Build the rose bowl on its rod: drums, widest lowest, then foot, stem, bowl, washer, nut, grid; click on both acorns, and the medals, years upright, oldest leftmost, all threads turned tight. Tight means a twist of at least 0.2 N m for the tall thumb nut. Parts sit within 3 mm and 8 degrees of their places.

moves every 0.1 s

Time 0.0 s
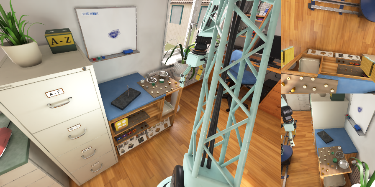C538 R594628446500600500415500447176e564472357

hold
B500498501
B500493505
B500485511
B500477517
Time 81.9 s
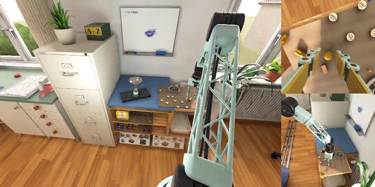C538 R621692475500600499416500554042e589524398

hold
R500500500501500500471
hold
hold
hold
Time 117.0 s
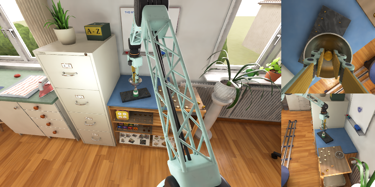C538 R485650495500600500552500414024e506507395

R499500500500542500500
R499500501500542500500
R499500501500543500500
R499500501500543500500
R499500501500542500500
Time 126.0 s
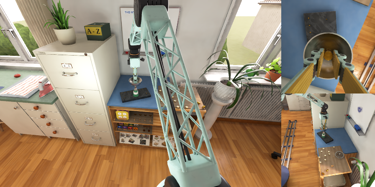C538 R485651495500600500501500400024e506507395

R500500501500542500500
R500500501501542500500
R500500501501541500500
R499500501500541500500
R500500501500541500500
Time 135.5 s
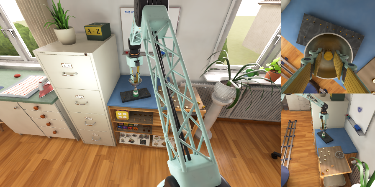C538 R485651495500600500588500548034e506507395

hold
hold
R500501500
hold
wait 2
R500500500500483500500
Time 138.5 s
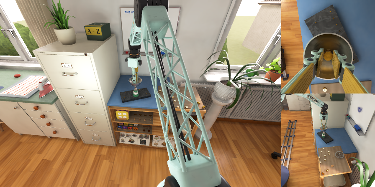C538 R485651495500600500539500592025e506507395

R500499500500540500500
R500499500500534500500
R500499500500528500500
R500499500501520500500
R500499500500514500500
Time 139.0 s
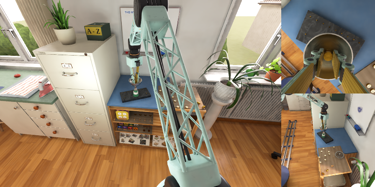C538 R485651495500600500582500557024e506507395

R500499500500510500500
R500499500500507500500
R500499500500504500500
hold
hold
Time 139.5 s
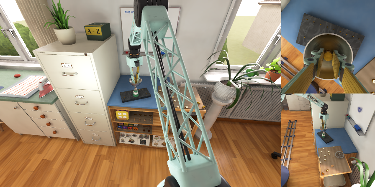C538 R485651495500600500587500549024e506507395

hold
hold
R500498500
hold
hold
R500498500500501500510
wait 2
R500500499
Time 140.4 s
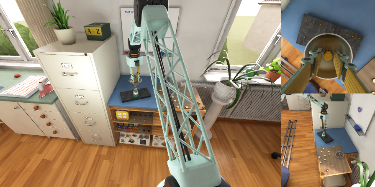C538 R485651495500600500588500548034e506507395

hold
hold
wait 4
R500501500
hold
hold
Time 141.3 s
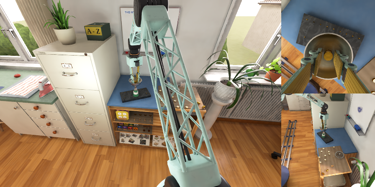C538 R485651495500600500588500548034e506507395

hold
R500500500500483500500
R500500500500465500500
R500500500500458500500
R500500500500459500500
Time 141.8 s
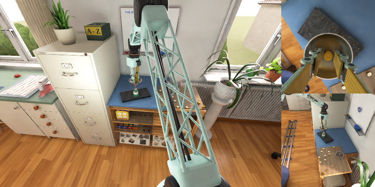C538 R485651495500600500562500579034e506507395

R500500500500459500500
R500500500500459500500
R500500500500459500500
R500500500500464500500
R500500500500479500500
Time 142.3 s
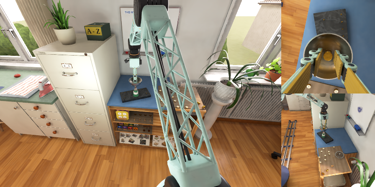C538 R485651495500600500492500600034e506507395

hold
hold
R500500500499501500479
hold
R500500501500500500500
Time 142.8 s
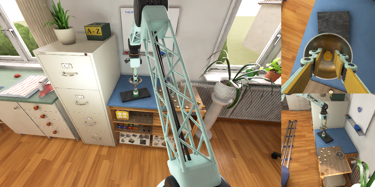C538 R485651495500600500487500599034e506507395

R500500500
hold
hold
hold
hold
R500500501500517500500
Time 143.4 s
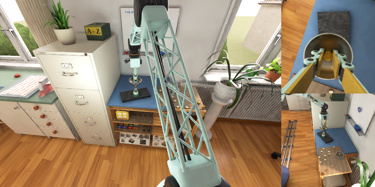C538 R485651495500600500486500599024e506507395

R500500501500533500500
R500499501501541500500
R499499501501542500500
R499499501500542500500
R500499501500541500500
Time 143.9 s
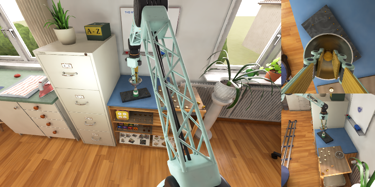C538 R485651495500600500545500589025e506507395

R501499500501534500500
R500499500501527500500
R500499500500520500500
R500499500500514500500
R500499500500510500500
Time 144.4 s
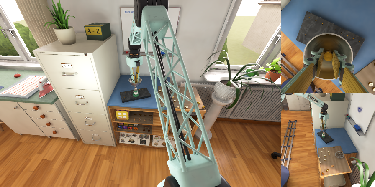C538 R485651495500600500584500554024e506507395

R500499500500507500500
R500499500500504500500
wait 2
R500499500500501500500
hold
R500498500
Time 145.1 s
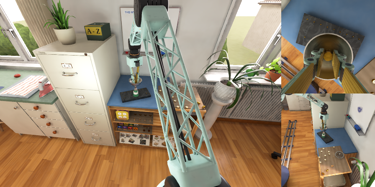C538 R485651495500600500587500549024e506507395

hold
hold
R500498500500501500510
hold
hold
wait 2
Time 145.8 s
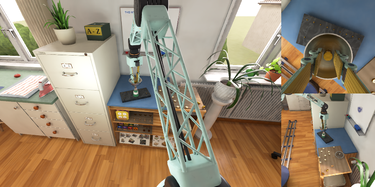C538 R485651495500600500587500548034e506507395

hold
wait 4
R500501500
hold
hold
hold
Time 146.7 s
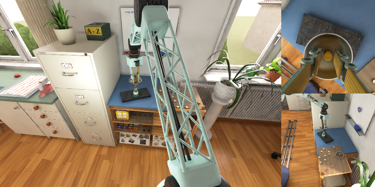C538 R485651495500600500588500548034e506507395

R500500500500483500500
R500500500500466500500
R500500500500459500500
R500500500500459500500
R500500500500459500500
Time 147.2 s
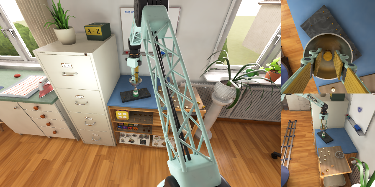C538 R485651495500600500542500591034e506507395

R500500500500459500500
R500500500500459500500
R500500500500464500500
R500500500500479500500
hold
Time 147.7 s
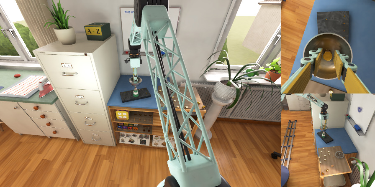C538 R485651495500600500486500599034e506507395

hold
R500500499500501500479
hold
hold
hold
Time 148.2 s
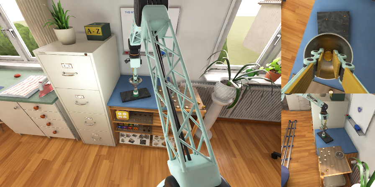C538 R485651495500600500487500599025e506507395

hold
hold
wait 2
R500499501500517500500
R500499501500533500500
R500499501500540500500
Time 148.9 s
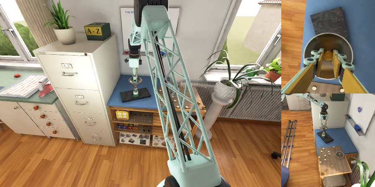C538 R485651495500600500517500599025e506507395

R499499501500541500500
R499499501500542500500
R500499500501541500500
R500499500501535500500
R500499500500527500500
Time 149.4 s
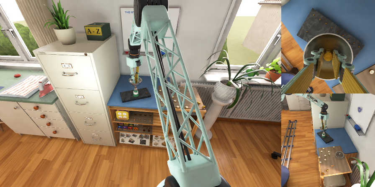C538 R485651495500600500576500565025e506507395

R500499500500520500500
R500499500500514500500
R500499499500510500500
R500499499500507500500
hold
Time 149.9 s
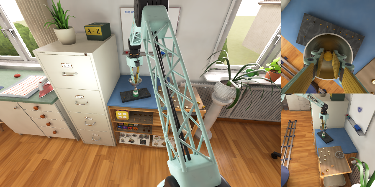C538 R485651495500600500587500549024e506507395

R500499500500502500500
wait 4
R500498500
hold
hold
R500498500500500500510
hold
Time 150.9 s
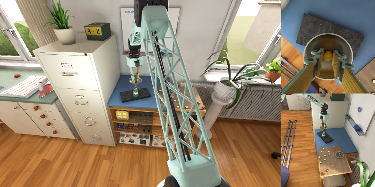C538 R485651495500600500587500549026e506507395

hold
R500499499
hold
hold
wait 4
R500501500
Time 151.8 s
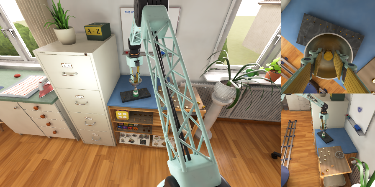C538 R485651495500600500587500549034e506507395

hold
hold
hold
R500491500
R500481500
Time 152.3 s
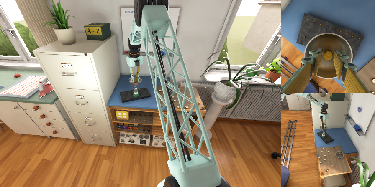C538 R485649495500600500587500549034e506506394

R503470501
R508467502
R523472507
R538483511
R552500516499499500500
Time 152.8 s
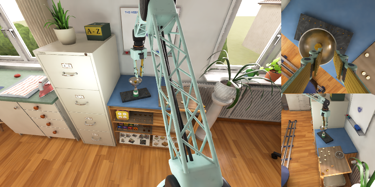C538 R496636498500600500587500549034e512501391

R559512517
R561521518500499500500
R561525517500498500500
R560524517
R560525518501499499500
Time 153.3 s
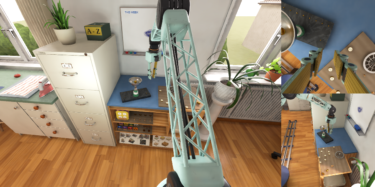C538 R529647507499600498586502551034e529510400

R559526518502499499500
R560526517502499499500
R560525517502499498500
R559525518501498498500
R559525517
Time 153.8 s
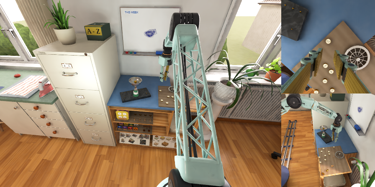C538 R560660516499600498584502554034e547525409

R560527517502499499500
R558529517502499499500
R555532517502499499500
R549539515
R541541512502499498500
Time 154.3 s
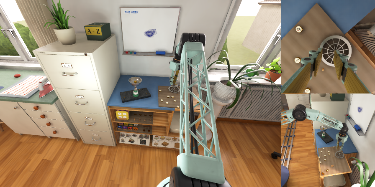C538 R589677523499600498584502555034e565548417

R525537508
R511528504
R503513502
hold
hold
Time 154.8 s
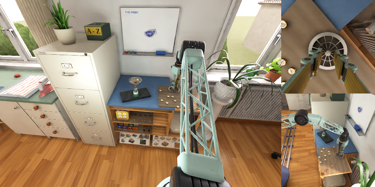C538 R594687525500600500583500555034e569558419

hold
hold
hold
R499505500
R499511500
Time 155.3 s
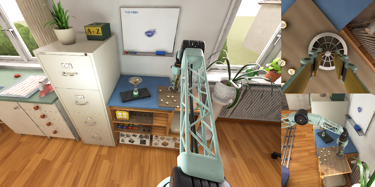C538 R594688525500600500583500555034e568557419

R500514499
R500513499
R500508500
R500505500
R500501500
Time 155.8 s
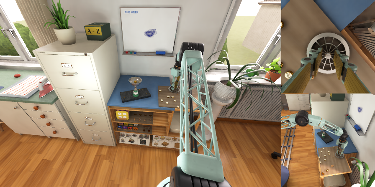C538 R594693525500600500583500555034e569560420

R500500500500500500474
hold
hold
hold
hold
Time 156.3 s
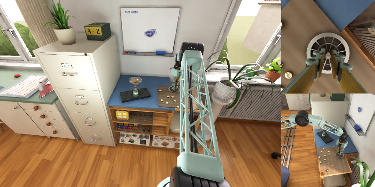C538 R593693525500600500583500555017e569560420

hold
hold
hold
R499488500
R498475499
R491456497
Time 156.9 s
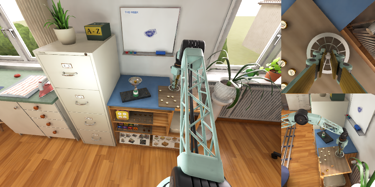C538 R593686524500600501583499555017e568557419

R483447495
R470444491499499500500
R460449489
R451457486
R445464484498499501500
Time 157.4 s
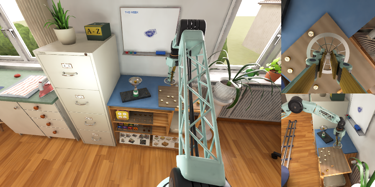C538 R573660519501600502583498556017e557532411

R441470483
R440473483498499501500
R440474483
R439475483498499501500
R439475482
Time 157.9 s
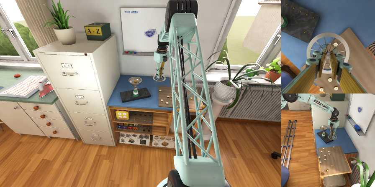C538 R542646510501600501582498558017e539514403

R439475482498499501500
R439474483
R439475483499499501500
R439476482498498501500
R439477482
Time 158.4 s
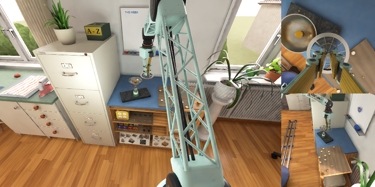C538 R509633501501600501580499559017e522502394

R439484483499499501500
R441493483499499501500
R453508486
R468522491
R485525497
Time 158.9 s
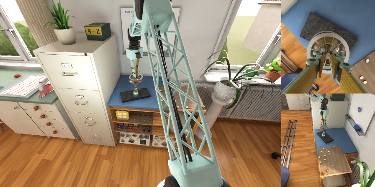C538 R485636494502600500580499560017e507500389

R495519499
R500509500
hold
hold
hold
R500501500
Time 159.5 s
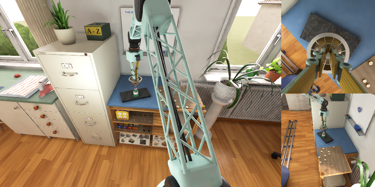C538 R485639494500600500580500560017e507502391

R500502500
R500503500
R500503500
R500504500
R500505500
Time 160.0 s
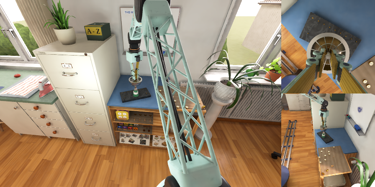C538 R485641494500600500580500560017e507502392

R500506500
R500504500
hold
hold
R500500500500500500514
hold
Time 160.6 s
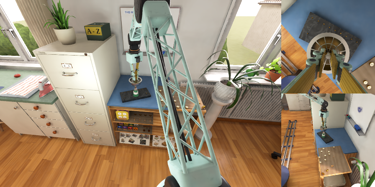C538 R485643495500600500580500560017e506503392

hold
hold
hold
hold
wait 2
R500492500
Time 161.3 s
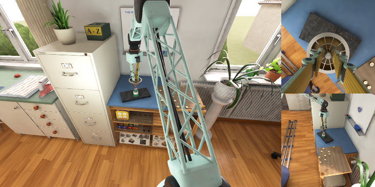C538 R485643495500600500580500560031e506503392

R501483500
R503480499
R507485499499500500500
R520495497498500499500
R535503495497501499504
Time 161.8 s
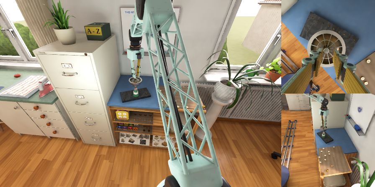C538 R489635494501600499580500560031e509500390

R549512493496502499500
R558516492496503498500
R561519491496503498500
R561519491496502497500
R561519491495502497500
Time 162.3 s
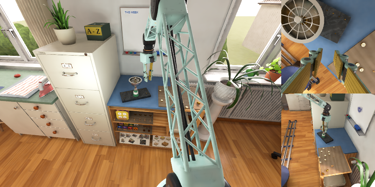C538 R518644489503600493582502557035e524501393

R560519490495502497500
R561520491496502496500
R561520491496503496500
R561519491496503496500
R561519491496502496500
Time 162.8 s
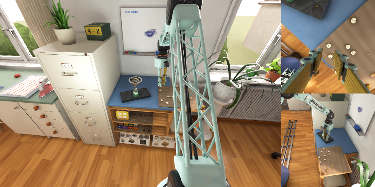C538 R551654484506599485585503553035e540507398

R560520491496502496500
R560520492496502496500
R560519491496502496500
R561520491497502496500
R561520492497502496500
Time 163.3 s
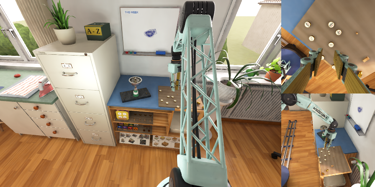C538 R583664479509597477587504549035e558516402

R561520491496502495500
R560520492496502495500
R560520491497502495500
R560520491497502495500
R559522491497501496500
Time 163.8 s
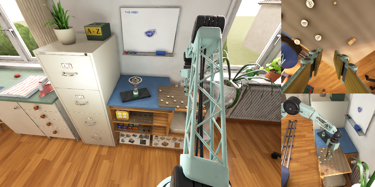C538 R615675474512595470590502545035e576529405

R556523491497501496500
R552523490497501495500
R537521492
R521518494499500497500
R508509497
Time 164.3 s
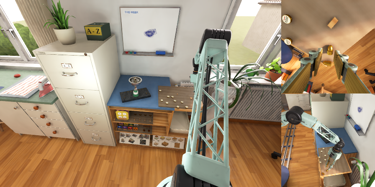C538 R638686469514593465591502542035e589542407

hold
hold
hold
R501507500501497499500
R502513500501494500500
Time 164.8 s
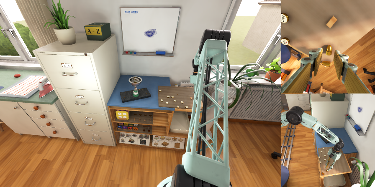C538 R638687469516592465590500543035e589542407

R501517500500495500500
R500517501500497500500
R500512500
R500505500
hold
